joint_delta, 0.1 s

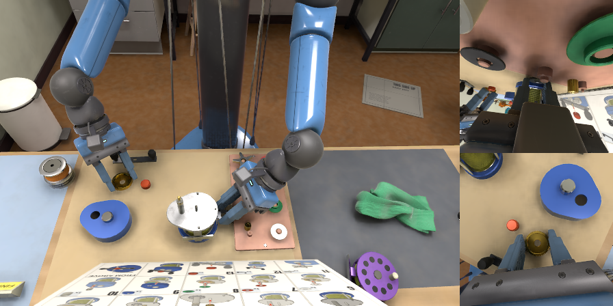R joints 4 -4 77 24 -56 122, 458 -167 19, 34 32 -89, 69 -73 0, 44. L joints 0 10 54 48 -53 90, 512 78 18, 29 -60 -74, 90 43 0, 26. Torso joints 845. Base. Camera 797 94 600, -61 -3 -79, -10 99 4

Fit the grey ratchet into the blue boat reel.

R500500500500500500497 L503491527489485515496 B500500500
